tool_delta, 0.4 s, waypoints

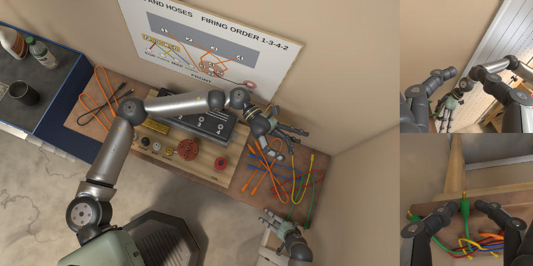R 363 1294 -17, 12 95 29, -90 -2 44, 22, tips 0 -21 145, 23 103 129, 0 19 146, -23 102 129. L 264 870 201, 58 -4 -82, -76 -38 -52, 26, tips 0 23 145, 23 -103 129, 0 -21 147, -23 -102 129. Base. Camera 1309, 0 96 29, 100 0 0

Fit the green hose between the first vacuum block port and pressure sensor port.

R500498503500500500490t500506500i500500500m500494500r500500500 L500500500500500500499t500500500i500501501m500500500r500500499 B500500500
